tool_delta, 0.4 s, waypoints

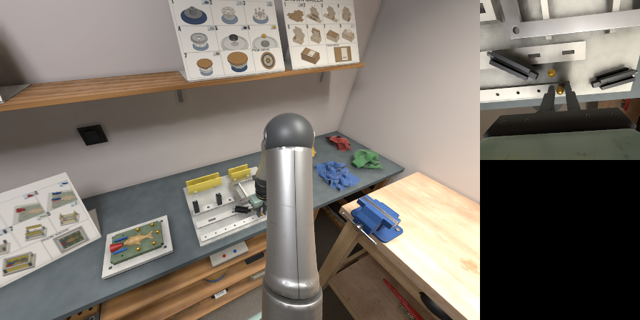R 98 709 542, 0 100 0, 91 0 41, 21. Base. Camera 1604, 0 60 80, 100 0 0

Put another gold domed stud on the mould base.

R500500495500500500480 B500500500
